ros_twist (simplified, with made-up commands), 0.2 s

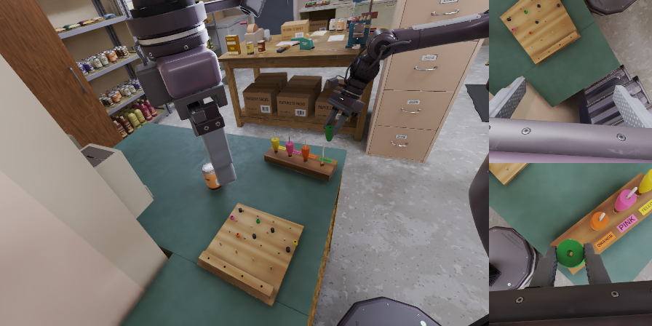R 385 -441 209, 37 34 -87, 67 -74 0, 32. L 504 86 513, 0 0 -100, -71 71 0, 110. Base. Camera 348 277 677, 38 -66 -64, -91 -37 -17

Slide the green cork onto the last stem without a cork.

right_twist: {linear: {x: 0.049, y: 0.039, z: -0.006}, angular: {x: 0.00, y: 0.00, z: 0.00}}
right_gripper: {position: 0.027}
left_twist: {linear: {x: 0.002, y: 0.000, z: -0.001}, angular: {x: 0.00, y: 0.00, z: 0.00}}
left_gripper: {position: 0.110}
cmd_vel: {linear: {x: 0.000, y: 0.000}, angular: {z: 0.00}}
